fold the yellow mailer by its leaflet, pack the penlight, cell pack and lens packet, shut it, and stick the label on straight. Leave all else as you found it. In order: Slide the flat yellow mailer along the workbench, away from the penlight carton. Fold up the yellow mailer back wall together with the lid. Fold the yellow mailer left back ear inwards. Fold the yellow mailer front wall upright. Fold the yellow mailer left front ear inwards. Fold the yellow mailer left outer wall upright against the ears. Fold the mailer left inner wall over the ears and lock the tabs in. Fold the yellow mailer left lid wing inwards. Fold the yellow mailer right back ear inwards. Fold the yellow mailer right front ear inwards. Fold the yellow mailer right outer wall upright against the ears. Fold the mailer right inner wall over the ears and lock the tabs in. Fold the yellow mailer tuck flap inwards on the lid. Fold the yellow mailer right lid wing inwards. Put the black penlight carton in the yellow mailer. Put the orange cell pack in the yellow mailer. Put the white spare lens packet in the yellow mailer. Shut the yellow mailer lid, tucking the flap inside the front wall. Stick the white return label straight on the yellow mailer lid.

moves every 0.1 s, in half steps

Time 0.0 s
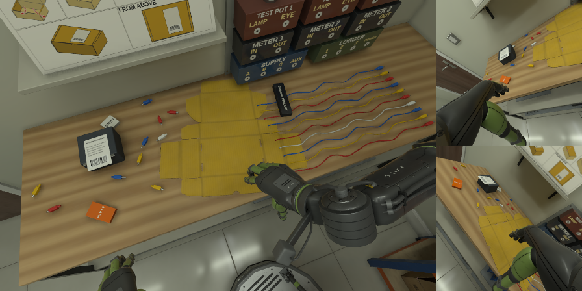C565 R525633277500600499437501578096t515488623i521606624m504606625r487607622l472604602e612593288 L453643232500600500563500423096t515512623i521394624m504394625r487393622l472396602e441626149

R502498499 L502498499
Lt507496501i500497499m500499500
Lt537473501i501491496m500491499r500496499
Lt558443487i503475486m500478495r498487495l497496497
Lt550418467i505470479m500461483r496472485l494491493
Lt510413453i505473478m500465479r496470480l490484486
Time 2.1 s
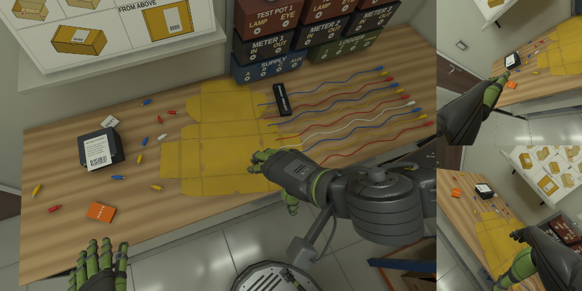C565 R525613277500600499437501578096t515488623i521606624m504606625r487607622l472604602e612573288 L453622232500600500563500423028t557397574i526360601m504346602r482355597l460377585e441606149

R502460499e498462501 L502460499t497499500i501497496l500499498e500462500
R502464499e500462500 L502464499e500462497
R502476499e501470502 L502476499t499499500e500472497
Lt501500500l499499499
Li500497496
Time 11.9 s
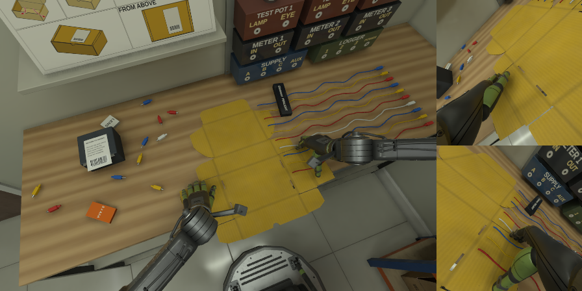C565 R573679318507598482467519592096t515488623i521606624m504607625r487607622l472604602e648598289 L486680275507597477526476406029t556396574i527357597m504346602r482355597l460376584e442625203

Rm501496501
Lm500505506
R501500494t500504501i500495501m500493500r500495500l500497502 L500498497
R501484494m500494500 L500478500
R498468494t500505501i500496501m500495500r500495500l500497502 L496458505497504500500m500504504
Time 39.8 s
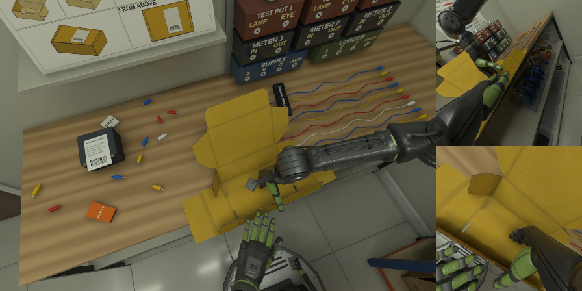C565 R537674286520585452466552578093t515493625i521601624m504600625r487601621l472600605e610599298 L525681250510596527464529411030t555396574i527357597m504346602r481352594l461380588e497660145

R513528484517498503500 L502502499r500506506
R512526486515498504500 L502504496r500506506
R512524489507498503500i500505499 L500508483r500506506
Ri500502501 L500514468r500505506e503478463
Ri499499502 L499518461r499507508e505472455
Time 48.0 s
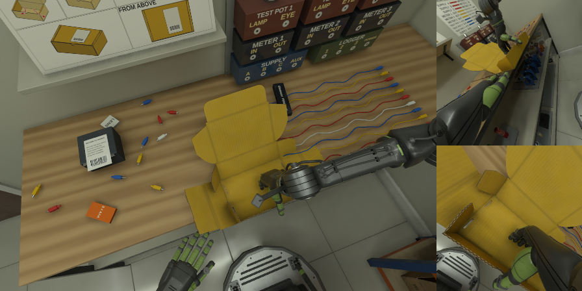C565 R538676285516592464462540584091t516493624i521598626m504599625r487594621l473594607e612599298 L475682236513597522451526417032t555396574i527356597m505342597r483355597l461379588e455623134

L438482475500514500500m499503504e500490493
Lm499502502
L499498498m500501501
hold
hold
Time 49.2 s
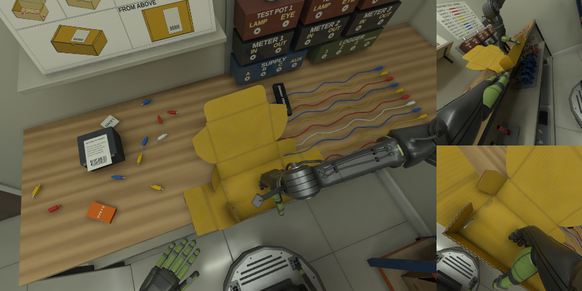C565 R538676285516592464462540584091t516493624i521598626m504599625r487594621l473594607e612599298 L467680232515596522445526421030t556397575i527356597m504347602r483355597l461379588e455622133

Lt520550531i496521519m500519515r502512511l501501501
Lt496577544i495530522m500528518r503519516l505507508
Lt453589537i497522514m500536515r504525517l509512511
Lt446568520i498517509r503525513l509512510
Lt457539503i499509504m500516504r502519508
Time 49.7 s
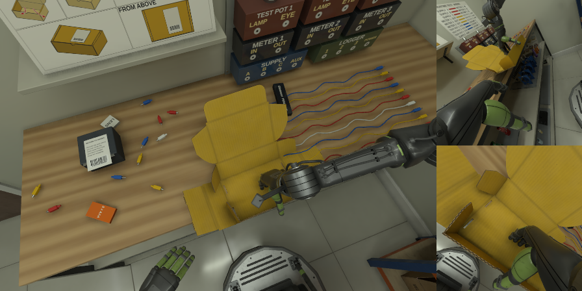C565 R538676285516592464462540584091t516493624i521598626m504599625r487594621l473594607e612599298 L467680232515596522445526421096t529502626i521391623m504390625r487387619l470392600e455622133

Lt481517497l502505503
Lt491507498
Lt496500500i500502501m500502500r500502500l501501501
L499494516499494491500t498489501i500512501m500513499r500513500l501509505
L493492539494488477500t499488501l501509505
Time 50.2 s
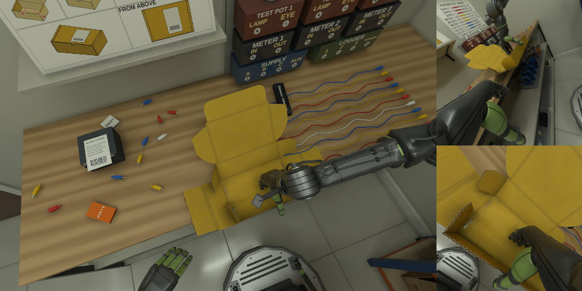C565 R538676285516592464462540584091t516493624i521598626m504600625r487594621l473594607e612599298 L467679235519596521449528419088t515505625i521402626m505401625r488401622l472400605e455623134

L488490552494484470500t500488500i500512500m499511500r500512500
L488490555494484467500t500499500i500499500m499501500l500505502
L490490556494484467500t500488500i500507500m500505500r500506500l500506502
L490490556494482467500t500496500i500505500m500505500l500502501
L490490556494482467500i500504500l500502501e491526546
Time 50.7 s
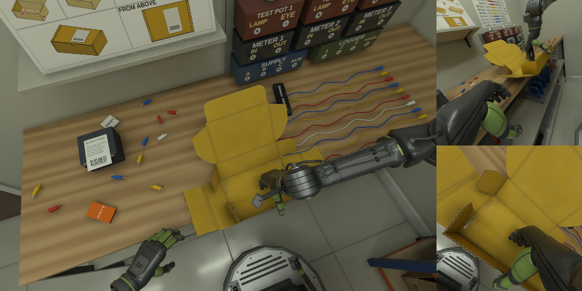C565 R538676285516592464462540584091t516493624i521598626m504599625r487594621l473594607e612599298 L465676250545587520473535410066t515493625i521412625m504411625r488412621l472408608e449629147

L490490556494482467500t500493500i500504500m500503500e495526545
L489490554494482467500t500501500i500501500e500530544
L491492553494484467500
L491492553494484467500i500498500
L491492553494482467500i500499500
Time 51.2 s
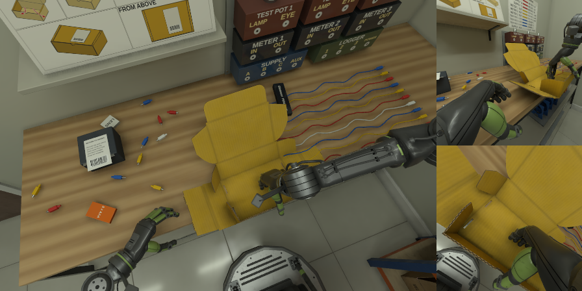C565 R538676285516592464462540584091t516493624i521597626m504599625r487594621l473594607e612599298 L462674265567570524499533406066t515494625i521413625m504412625r488412621l472410609e449637160

L491492553492482469500
L491492553492482469500
L491492553495482469500
L493492552495482469500
L493492552492482469500
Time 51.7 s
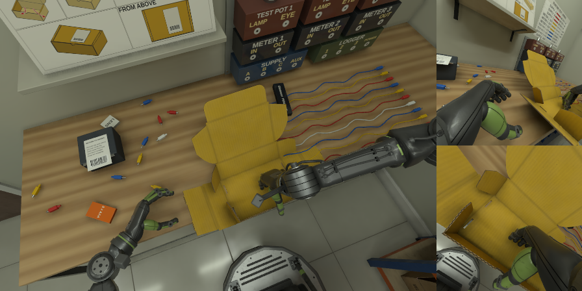C565 R538676285516592464462540584091t516493624i521597626m504599625r487594621l473594607e612599298 L460671280581548532524524406066t515494625i521413625m504412625r488412621l472410609e452644172

L493492552492482469500
L509494557493488473500e505510545
L536498565491498480500
L558500564488508486500
L573504558488516494500
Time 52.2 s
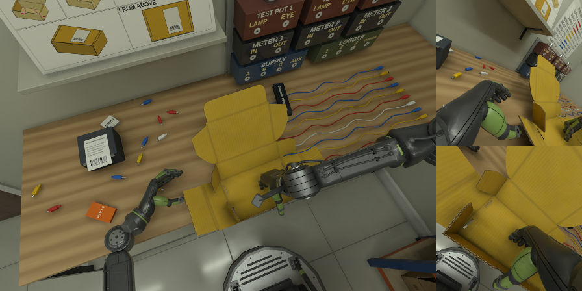C565 R538676285516592464462540584090t516493624i521597626m504599625r487594621l473594607e612599298 L468670297589533530529508405066t515494625i521413625m504412625r488412621l472410609e454647186

L574504546489518498500
L568502533492516499500
L563500527493514500500
L562500525493514500500
L557500521496512501500
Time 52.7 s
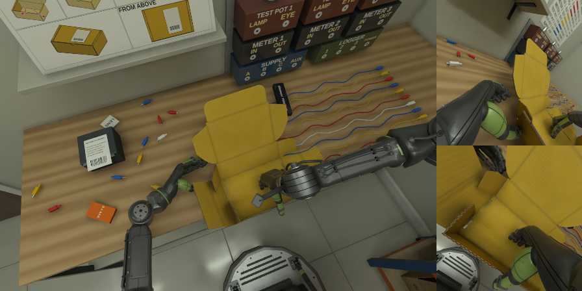C565 R538676285516592464462540584091t516493624i521597626m504599625r487594621l473594607e612599298 L486672305593534514514500401067t514495624i521413625m504412625r488412621l472410609e457647200

L550498516498508501500
L536496509
L518496504t502499500
hold
Lt502498500
Li500501500m500501500r500501500l500501500
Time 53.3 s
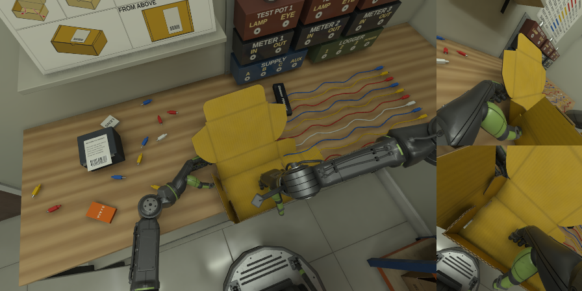C565 R538676285516592464462540584091t516493624i521597626m504599625r487594621l473594607e612599298 L491671307593534511512500401067t514495624i521413625m504412625r488412621l472410609e459648203

L507498495t501487500i500511500m500511500r500511500l500512500e494496495
L510496486t501489500i500505500m500503500r500506500l500506500
L511494480500500500500t502475497i500511499m500506499r500505500l500504500
L512494479t504464492i500516498m500506499
L512494479t504467491i500517497m500508498
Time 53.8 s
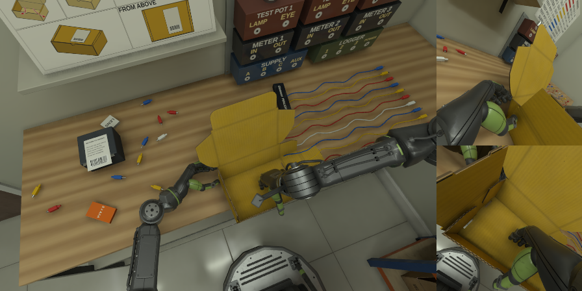C565 R538676285516592464462540584091t516493624i521597626m504599625r487594621l473594607e612599298 L493671303593534511511500401025t515465621i521427625m504423624r488419621l472418609e457648199

L512496479t504474491i500520496m500513498r500504500l500504500
L511496480t502492498i500512498m500511499r500513500l500513500
L512496479t500506504i500505500m500507500r500514500l500514500
L515496480500502500500t499514507i500499501m500503501r500513500l500512500
L518496477t499513506i500500501r500508500l501507500
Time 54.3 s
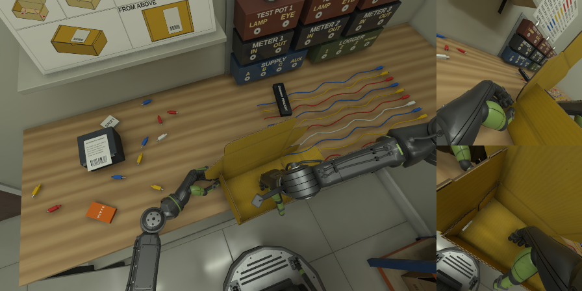C565 R538676285517592463462540584088t515493624i520595626m504597625r487594621l473594607e612599298 L495670298593535511512500401009t516459620i520436624m504435624r488435622l472433610e456648194

R504508499 L517496483t499509504i500500501m500501501
R500502507 L516498491t500506502i500500501m500500501l500502500
R496500512 Lt499515502i501491501m500493501r500490500l500491500
R496500515t499503500i501503499m500501500r500498500l499500500e493496500 Lt500518502i501485501m500489501r500486500l500486500
R497502510e493496500 Lt500519501i501485500r500487500l500487499
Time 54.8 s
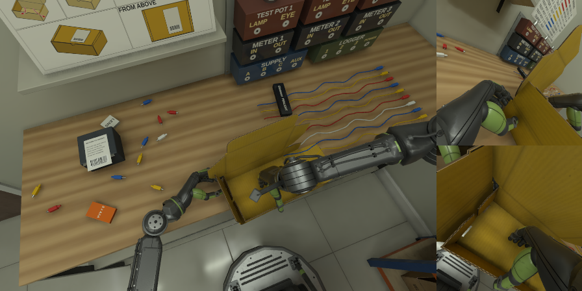C565 R537675288518591462463542583089t515493624i521595626m503597625r487593621l472593608e611598298 L496670296593535511511500401038t514479624i521425625m504426625r488427622l472425610e456648192

R500502503 Lt501513500i501490500m500494500
Rl500501500 Lt501509500
R502498499500500500500 L502498499t501504500m500499500l500499500
Li501500500m500501500
Lt502499500i500502500m500501500
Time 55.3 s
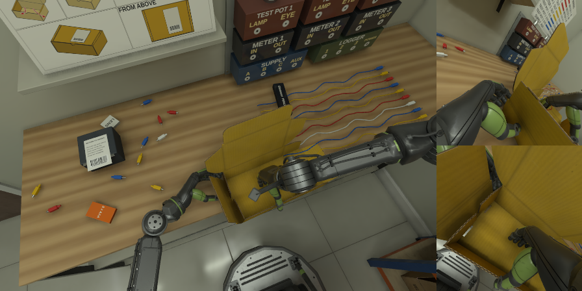C565 R537675288518591462463542583088t514494624i521596625m503597625r488593621l472593608e611598298 L496670296593534510511500401054t514489624i522417625m504423625r487423622l472421609e456648192

Rt501502501 Lt502497500i500504500
Lt502496500i500505500
L504496499t502495500i500506500
R501504502 L510496500t502494500i499507500
R502512503498500501500 L516496501t502494500
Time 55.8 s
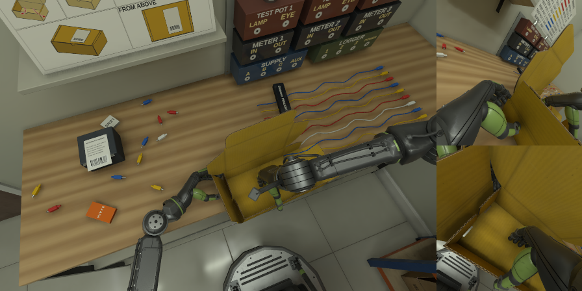C565 R536676288517591462463541583088t514493624i521594626m503596625r488593621l472593608e611598298 L497670296593534511511500401048t515486624i521422625m504423625r487423622l472421609e456648192

R502512503 L520498503t502494500i500505500
R506512501 L521500505t501494500i500503500
L520500503
Lm500502500
Li501501501
Lt502496500
Li502500500m500503499
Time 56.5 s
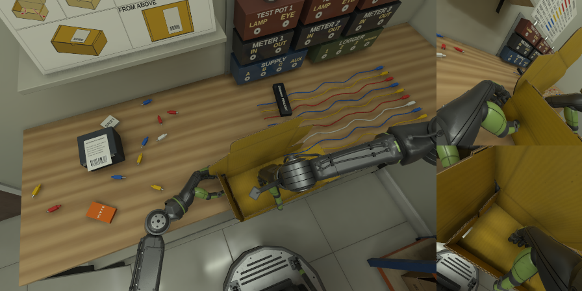C565 R537676289517591463463541583088t514491623i520592626m503595625r488593621l472593608e612598298 L498670297593534512512500401043t515483625i520426626m504422626r487423622l472421609e456648192

R502514496 L515500497500496500500
R502518496 L514500495500490500500
R504520495 L514498495500484500500t501497499i502499500
L515498494500480500500
L518500494500478500500m500504499
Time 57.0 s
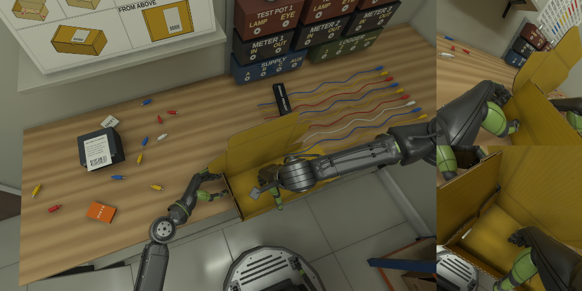C565 R536676289516592464463540584088t514489623i519591626m503594625r488593621l472593608e612599298 L498670297591535522524500403044t515481624i522421625m504423625r487423622l472421609e455648187

L520500498500478500500t501498500
L523498501500484500500t501499500i500505500
L527498503502492499500
L526502506m500498501
Lt504500501i500506500
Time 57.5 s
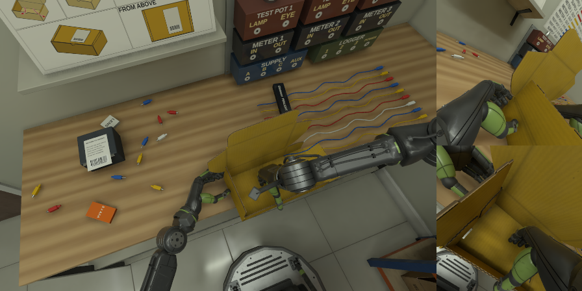C565 R536676289516592464463539584088t513489623i518591626m503594625r488593621l472593608e612599298 L500669297587535534536501407042t513480623i522421626m504426625r487423622l472421609e453646184

L522504504
Lt505501502i500507500
Lt504499502i500504500m500503500r500504500l500504500
R503518493 L520504498t503495500i499506499r500505500l500506500
R504518495 L522504497i499505499m500502499
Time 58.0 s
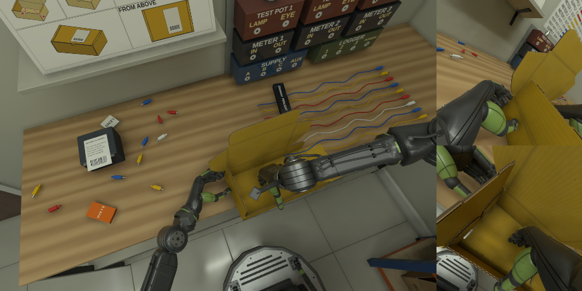C565 R536676290516592464463539584088t512489623i519591626m503594625r488593621l472593608e612598298 L500669297588535534536501407040t512479624i521420626m504426625r488426622l472424609e453646185

L522506497t503494499i500507499m500502499r500504500l500504500
L520506498
R502518496493500497500
Lt503495500i500509499m500501500r500497500l500497500
Lt503494499i500510499r500501500l501500500
hold
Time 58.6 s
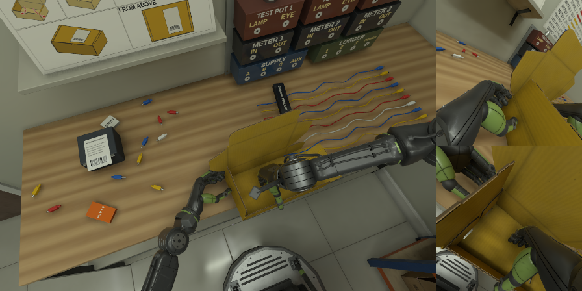C565 R536676290516592464463540584088t512489623i519590626m503594625r488593621l472593608e612599298 L501669296587535534536501407037t512476623i521418626m504429625r487429622l472426609e453646184

Lt503492499i500511499m500501500r500502500l500502500
Lt503491499i500512499
Lt504490499i500513499m500501500
L520506503499500498500t504494499i500511499m501500500r500498500l500499500
L522506507499498498500t503502500i500508499m500497500r500495500l500496500
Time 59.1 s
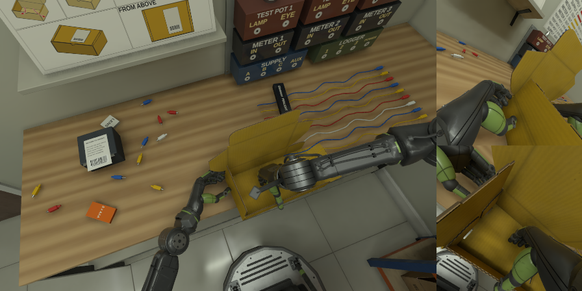C565 R536676290516592464463540584088t512489623i519590626m503594625r488593621l472593608e612599298 L501669296587534535537501407034t512473623i521419626m504430624r488430622l472428609e453646184

L523506505498492501500t503508501i500506500m500494501r500493500l500493500
R503518493 L522506499498486501500t503509502i500505500e503502493
L521504495500484500500t504511502e534534476
L521504495500480500500t505513503i500503500e569566463
L518504494498472501500t506516503
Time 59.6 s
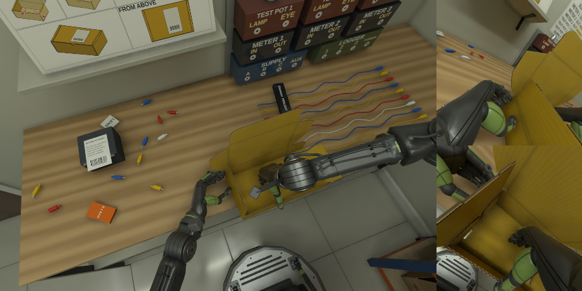C565 R537676290516592464463539584088t512489623i518590626m503594625r488593621l472593608e612599298 L501669296582536545548501412033t511472622i521424626m504424625r487423622l472421609e457650180

L517504493497464502500t507518504i500501500
L516504491497462502500t509521503i500499500
L515504490500462503500t509523503
L515502490501460504500t510523502e652542476
L516500488499460506500t510524502e640526484
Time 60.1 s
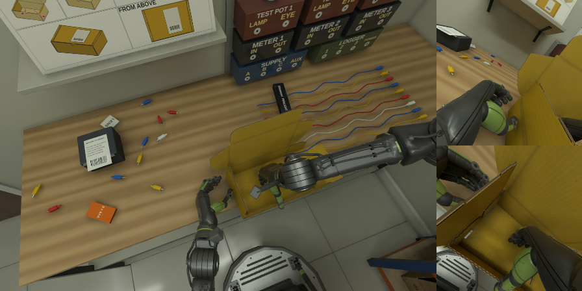C565 R537676290516592464463539584088t511489623i519590626m503594625r488593621l472593608e612599298 L500669294560539569575503434036t513475624i521424626m504424625r487423622l472421609e492667169

L517500490499462506500t510526501e627514489
L517500490501464504500t509527501e623506494
L519498492501464504500t509528500e623496497
L519496492501468509500t508529499e610488500
L521494495506482515500t507530499e570490495
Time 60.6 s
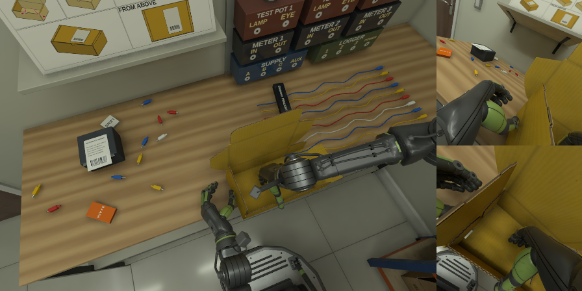C565 R537676290516592464463539584088t511489623i518590626m503594625r488593621l472593608e612598298 L499670290530543585592509463038t516477624i521424626m504424625r487423622l472421609e522668167

L522494497509498523500t507530499e524494488
L523496501511510529500t506531499e486500483
L526498502509516530500t506532498e467502484
L527500503509518530500t505533498e474500487
L527502503511518529500t505534498e490498490
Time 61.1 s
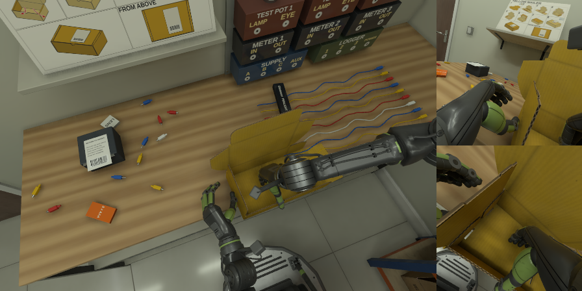C565 R537676290516592464463539584088t511489623i518590626m503594625r488593621l472593608e612599298 L500668290523542588584537460039t516478624i521424626m504424625r487423622l472421609e517668163

L528504502509518530500t506532498
L528504502509518530500t507529499
L528502505509518530500t509527499
L528504505509518530500t511525499
L525504504509518530500t512523499
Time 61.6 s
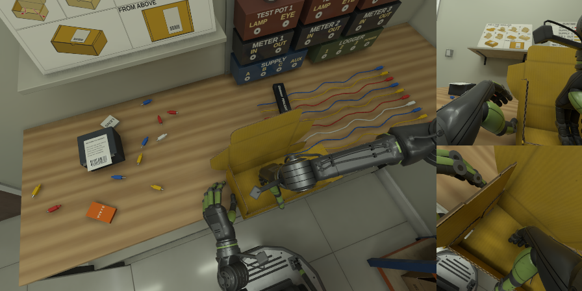C565 R537676290516592464463539584088t511489623i518590626m503594625r488593621l472593608e612599298 L503667289523541588561564454040t512479623i521424626m504424625r487423622l472421609e515667161

L525504504508518529500t513522499
L525502504510518527500t514519500
L525502504511518529500t514517500
L524502503509518530500t513514500
L524504503508518529500t514513500
